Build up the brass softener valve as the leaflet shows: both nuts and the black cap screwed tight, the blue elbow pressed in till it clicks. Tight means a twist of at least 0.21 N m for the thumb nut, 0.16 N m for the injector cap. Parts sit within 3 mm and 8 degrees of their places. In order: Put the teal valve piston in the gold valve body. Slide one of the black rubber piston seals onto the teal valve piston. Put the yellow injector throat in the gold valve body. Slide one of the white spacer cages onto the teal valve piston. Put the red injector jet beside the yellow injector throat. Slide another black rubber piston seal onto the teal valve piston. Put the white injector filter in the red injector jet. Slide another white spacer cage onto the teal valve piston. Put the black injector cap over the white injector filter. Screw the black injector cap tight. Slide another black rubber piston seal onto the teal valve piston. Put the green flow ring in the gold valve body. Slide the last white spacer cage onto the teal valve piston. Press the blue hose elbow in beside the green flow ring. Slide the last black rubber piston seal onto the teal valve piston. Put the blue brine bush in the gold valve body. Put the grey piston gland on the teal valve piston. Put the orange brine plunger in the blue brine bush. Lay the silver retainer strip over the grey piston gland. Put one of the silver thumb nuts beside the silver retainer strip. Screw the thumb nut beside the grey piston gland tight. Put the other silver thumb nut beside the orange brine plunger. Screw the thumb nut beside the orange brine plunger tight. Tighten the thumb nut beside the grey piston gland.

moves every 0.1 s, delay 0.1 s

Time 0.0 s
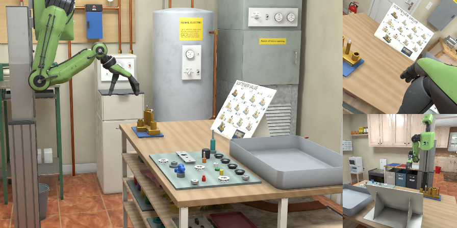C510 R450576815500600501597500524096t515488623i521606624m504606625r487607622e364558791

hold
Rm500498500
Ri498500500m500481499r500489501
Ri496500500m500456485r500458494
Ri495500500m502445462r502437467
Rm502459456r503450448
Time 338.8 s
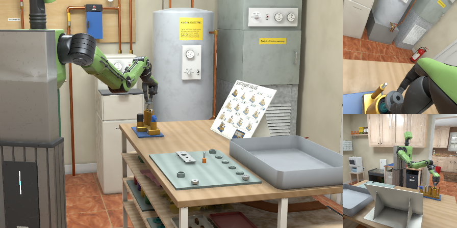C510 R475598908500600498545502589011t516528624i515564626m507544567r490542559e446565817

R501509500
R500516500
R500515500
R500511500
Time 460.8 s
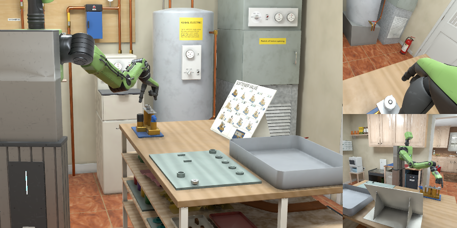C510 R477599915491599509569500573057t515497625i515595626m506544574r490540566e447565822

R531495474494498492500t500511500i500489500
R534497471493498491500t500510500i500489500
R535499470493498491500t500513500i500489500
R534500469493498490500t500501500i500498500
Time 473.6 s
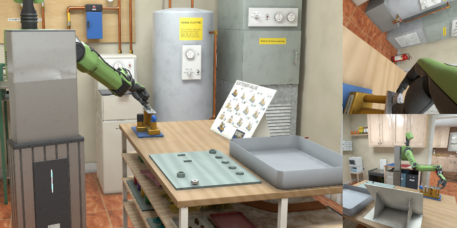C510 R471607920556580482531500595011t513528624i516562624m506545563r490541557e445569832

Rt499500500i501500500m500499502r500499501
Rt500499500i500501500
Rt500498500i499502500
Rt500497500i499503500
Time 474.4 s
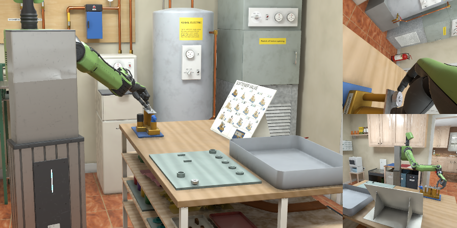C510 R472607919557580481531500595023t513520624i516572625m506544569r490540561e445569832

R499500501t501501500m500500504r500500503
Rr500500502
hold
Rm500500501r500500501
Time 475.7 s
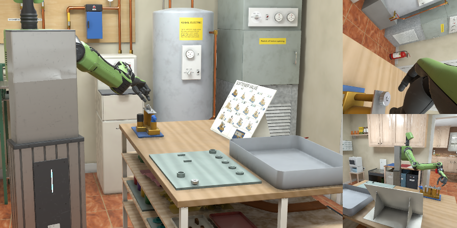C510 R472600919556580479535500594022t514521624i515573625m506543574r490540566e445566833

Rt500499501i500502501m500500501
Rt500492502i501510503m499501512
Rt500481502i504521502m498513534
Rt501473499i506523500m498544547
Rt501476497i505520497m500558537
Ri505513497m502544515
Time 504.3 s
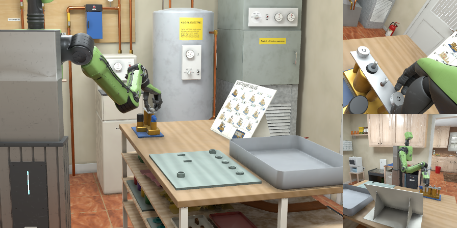C510 R480606886500600499580501560029t514525624i523569625m506569625r490540566e456583802

R486502504503500503500
R485500497503500502500
R496500490500500499500
R508500485496500497500m500495499
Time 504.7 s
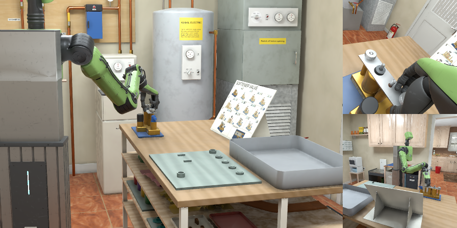C510 R475607888497600504580500561033t515524624i523569625m506575627r490540566e454585801

R514500479493500496500m500491498
R514500478493500496500m499489497
R518501493495501497500m499491497
R521501512498501499500i498490499m500499500
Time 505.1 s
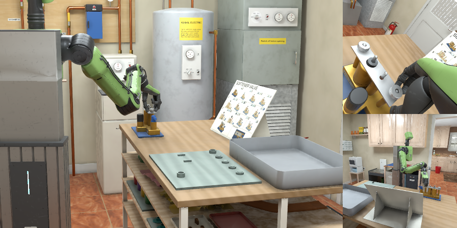C510 R481607881503600496579500561032t515524624i524575626m506567624r490540566e458584799

R509499521502500501500i500496500m500502501
R493500519504500503500i500499500m500503501
R487500517505500504500i500501500
R487499516506500503500t509505500
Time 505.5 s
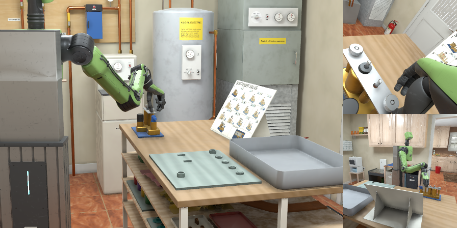C510 R483607888500600498580501560035t507518624i524568625m506569625r490540566e455581804

R482500505505500502500t510510500i500501500
R478501489t507511499
R490501481499500500500t501503500
R506499481496500497500t498499500
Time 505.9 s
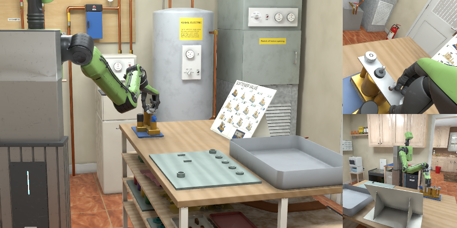C510 R475607888497600503579500561029t518526624i523569625m506573626r490540566e454585801

R514500478493501496500
R515500478493501496500m499490498
R519501493m500492498
R521500512i498490499m500498500
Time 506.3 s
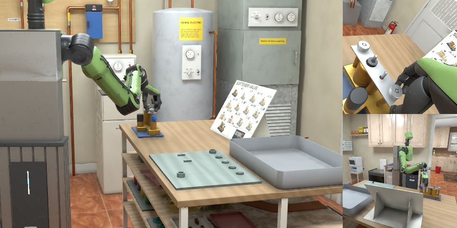C510 R481607881503600496580500560031t515525624i524574626m506569625r490540566e458584798

R509499521502500501500i500497500m500501500
R493500519504500503500
R486500518505500504500i500501500
R486500517506500503500t509504500i500501500
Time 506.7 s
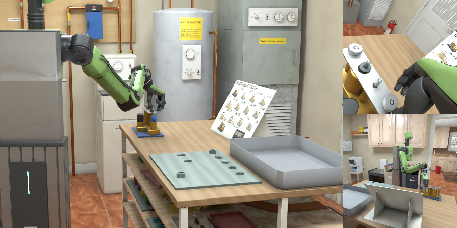C510 R483607887500600498580501560035t506519624i524568625m506569625r490540566e455581804

R481500505505500502500t511509500
R478501489t507510499
R490500481499500499500t501503500
R507498481496500497500t498500500
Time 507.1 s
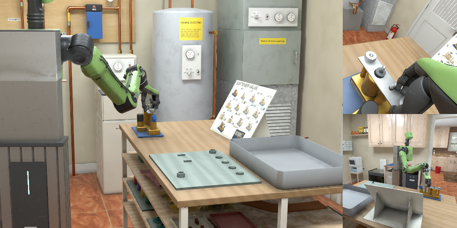C510 R476607889497600503580500561029t517525624i524569625m506569625r490540566e453584802

R514500479493501496500t497498500
R515501478493501496500m499490498
R519501493m500492498
R521500512i498491499m500498500
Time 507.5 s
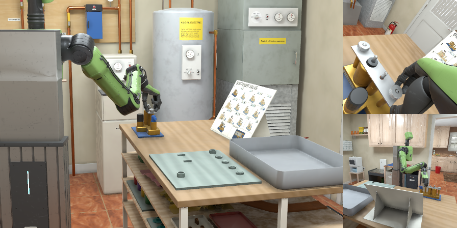C510 R481607881503600496580500560032t515524624i524574626m506569625r490540566e458584798

R508499521502500501500m500501500
R492501519504500503500i500499500
R487500517505500504500i500501500m500502500
R487499517506500503500t509504500
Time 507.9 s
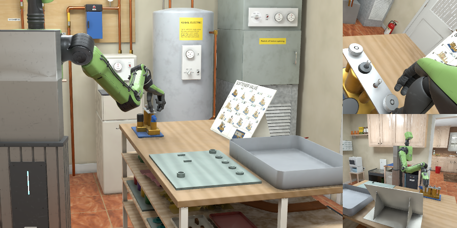C510 R483607888500600498580501560035t506519624i523568625m506569625r490540566e455581804

R482499505505500502500t511509500
R478501490t508511499
R490501481499500500500t501503500
R506499481496500497500t498500500
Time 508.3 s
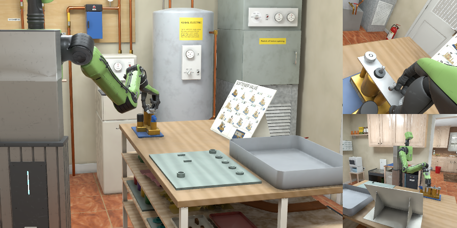C510 R475607888497600504579500561030t518526624i523569625m507573626r490540566e454585801

R514500479493500496500t497498500m499493499
R515501478493501496500m499490498
R519501492m499491498
R521499512i498491499m500498500
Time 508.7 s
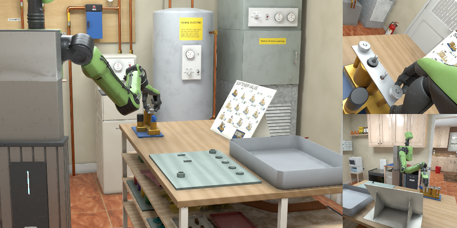C510 R481607881503600496580500560032t515525624i524574626m506569625r490540566e458584798

R509499521502500501500i500496499m500501500
R493501519504500503500i500499500
R487500517505500503500i500501500m500502500
R486499517505500503500t509504501
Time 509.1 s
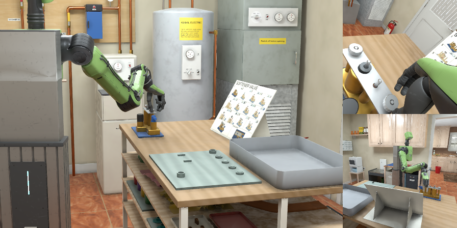C510 R484607887501600498580501560032t507521624i523568625m506568625r490540566e456582803

R479499506505500503500t515507501i500501500
R477500491t512512500
R491501482499500499500t502504499
R507499481496500497500t498500500
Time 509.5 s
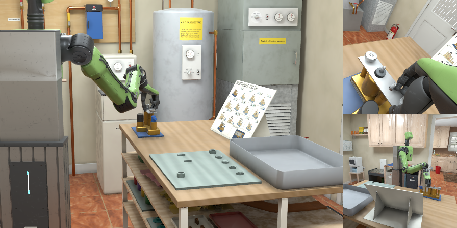C510 R476607889497600503580500561030t518525625i523569625m506570625r490540566e453584802

R515500478494501496500t496498500m499494499
R515500478493501496500m499490498
R519501493495501497500i499494499m499491498
R521500512i499491499m500498500
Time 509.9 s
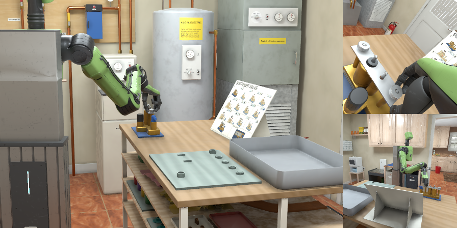C510 R480607881502600497580500560033t515525624i525577626m506570625r490540566e457585798

R509499520502500501500m500501501
R492500519504500503500i500499500
R486500518505500504500i500501500m500502500
R488499517505500503500t509503500
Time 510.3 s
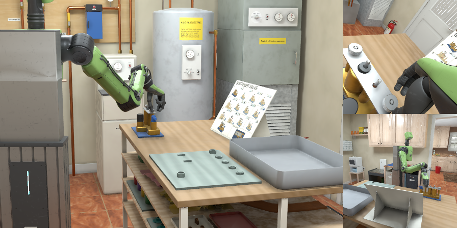C510 R483607887500600498580501560034t506519624i524568625m506568626r490540566e455581804

R493499503502500500500t512508500
R497500487499500498500t510512499
R500501484t505508499
hold
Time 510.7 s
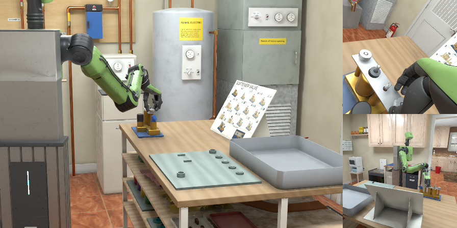C510 R480607887500600500580500561029t519525624i524569625m506570625r490540566e456583801

R500499498499500500500t499503500
Rt498501500
Rt497501500
R500500501t496500500
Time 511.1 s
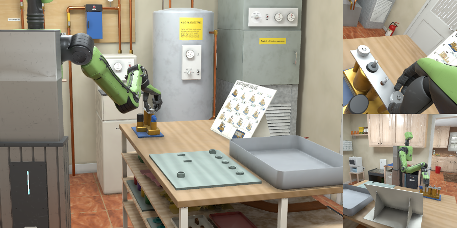C510 R480607886500600499580500560027t519527624i524569625m506570625r490540566e456583801

R497500505502500501500t496500500
R493500508503500502500t496500500
R487500505503500502500t497500500
R484500498502500502500t499499500
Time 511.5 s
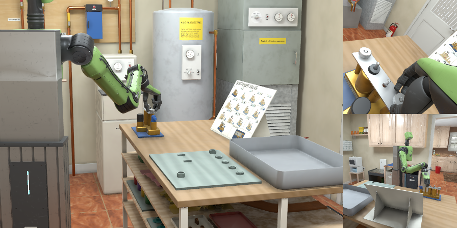C510 R479607888499600501580500560028t515526624i524569625m506570625r490540566e455583802

R494500491499500500500t500498500
R507500487497500498500t501498500m500496499
R513501481494500496500m500491498
R514500479494500496500m499490498
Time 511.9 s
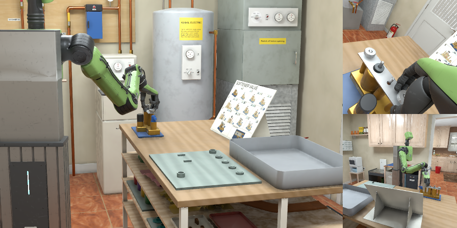C510 R478607885500600500579500561034t515525624i524571625m507576627r490540566e456585799

R519501493495501497500m499491498
R521500511499501499500i498492499m500498499
R508499520502500501500m500502500
R493500518504500503500i500499500
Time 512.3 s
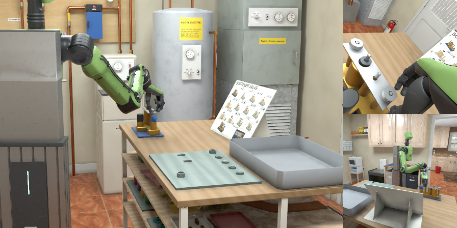C510 R485607885502600496580500560029t514523624i524569625m506567624r490540566e457582802

R488500518505500504500m500502501
R489499517505500503500t509506500i500501500
R493499503502500501500t512511500
R498500486498500498500t508512499
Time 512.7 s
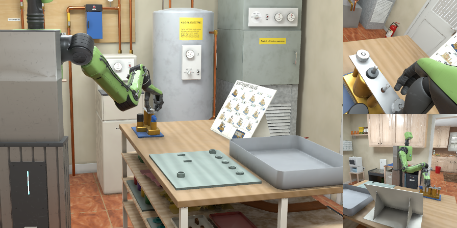C510 R480607891498600502579501561034t514520625i524569625m506569625r490540566e454582804

R500500483t501504499
hold
Rt496500500
R500501501t497500500
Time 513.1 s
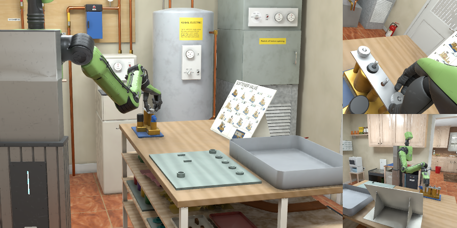C510 R480607886500600500580500561028t517526624i524569625m506569625r490540566e455583801

hold
Rt498500500
R500496500t498496500i500503500m500503500
R500489500500501500500
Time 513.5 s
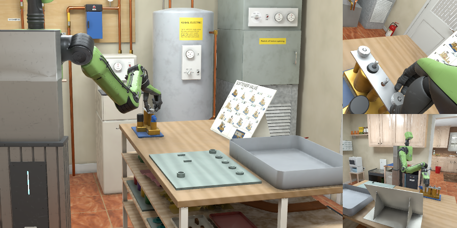C510 R480607886500600500580500561029t515525624i524569625m506569625r490540566e456583802

R500484501t500496500
R499483500500501500500t501499500
R499487500500501500500
R500494500
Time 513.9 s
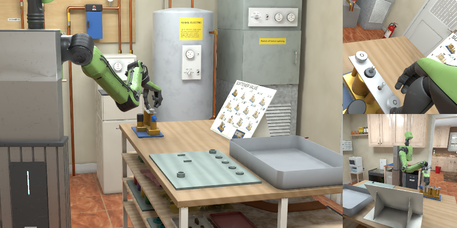C510 R480601887500600500580500560036t514521624i524572625m506572625r490540566e456581803

hold
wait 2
Rt500499501i500502501m500499499
Rt500492502i499510502m499491495
Rt500480501i496521501m499476477
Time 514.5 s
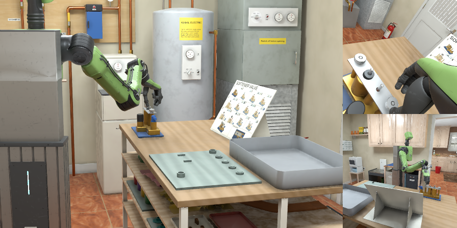C510 R480600887500600500581500559037t515521625i524574626m506571625r490540566e456581804

Rt500472499i493526499m499475462
Rt500475497i496522497m499483459
Rm501495473
Ri498505498m501499492
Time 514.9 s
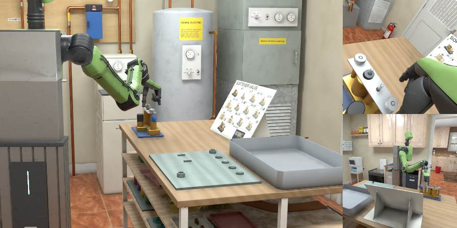C510 R480600887500600500581500559067t515491624i518603625m505544582r490540566e456581804

Ri497502499m501500496
hold
hold
hold
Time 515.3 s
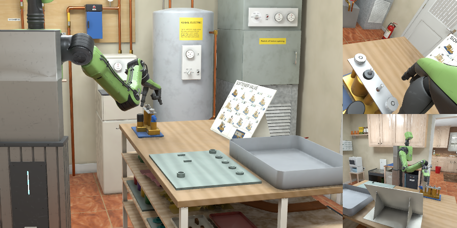C510 R480600887500600500581500559071t515488623i516605624m506544575r490540566e456581804

R500500500500496498500t500513502i499492502
R501500499499492495500t500516502i499488502
R502500499499489493500t500514501i500489501
R502499500499487492500t500509500i500489500
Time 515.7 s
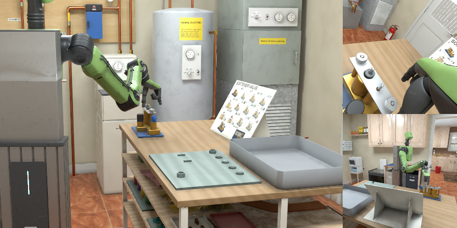C510 R480600886503600499577498564057t515499625i515598626m507544574r490540566e456581803

R501500500499485491500t500509499i500490499
R500500500499485490500t500511500i500489500
R500501499498485490500t500511500i500488500
R500500500498485489500t500510500i500488500
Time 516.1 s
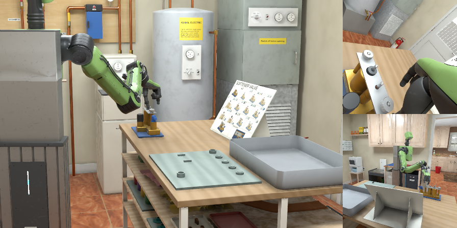C510 R482600886519598500559489580035t515513625i515583625m507544574r490540566e458584798

R499501500499485489500t500502500i500496500m500500499
R499500500499486489500i500498500m499500500
R499501500498486489500t500499500i500499500
R498501500498486489500t501507499i501492499m500500499r500500499
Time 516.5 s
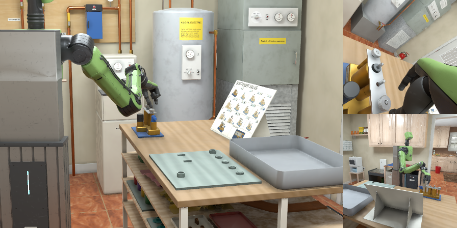C510 R482600886534594503538483591027t515517625i515575625m506544574r490540566e459586794

R498501500499486489500t500504500i500497500m501500500r500500501
R498501500499486488500t500505499i500495499r500500499
R497501500498486488500t500499500i500502500m500500501r500500501
R496502500498487488500t500499500i500502500
